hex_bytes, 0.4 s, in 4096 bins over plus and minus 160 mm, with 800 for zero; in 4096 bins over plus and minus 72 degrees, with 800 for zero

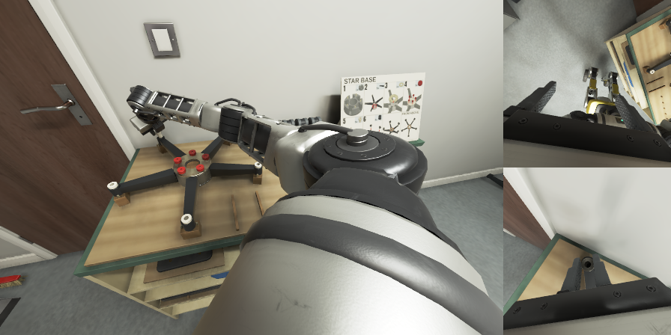R -376 331 589, -35 75 55, 65 -23 72, 22. L -338 -36 -160, 0 100 0, 50 0 87, 110. Base. Head -60 42. Camera 449, 0 67 74, 100 0 0

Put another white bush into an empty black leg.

81E7D58657A77FD7C7FFF800800800800800800000800800800800800
